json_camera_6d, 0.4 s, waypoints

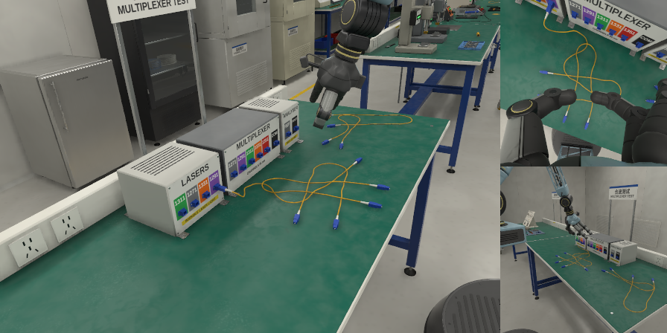R 181 -119 1018, -28 81 51, 23 -47 86, 22, tips 0 -24 157, 30 125 156, 0 22 160, -30 125 157. Camera 585, -7 -89 -46
{"arm": {"position": [0.181, -0.119, 1.018], "rotation": [-0.934, -0.354, 0.053, 0.226, -0.466, 0.856], "gripper": 0.022, "thumb": [0.000, -0.024, 0.157], "index": [0.030, 0.125, 0.156], "middle": [0.000, 0.022, 0.160], "ring": [-0.030, 0.125, 0.157]}}

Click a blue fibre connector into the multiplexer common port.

{"arm": {"position": [0.265, -0.178, 1.139], "rotation": [-0.969, -0.122, -0.216, -0.097, -0.615, 0.782], "gripper": 0.022, "thumb": [0.000, -0.024, 0.157], "index": [0.030, 0.126, 0.157], "middle": [0.000, 0.022, 0.160], "ring": [-0.030, 0.125, 0.156]}}
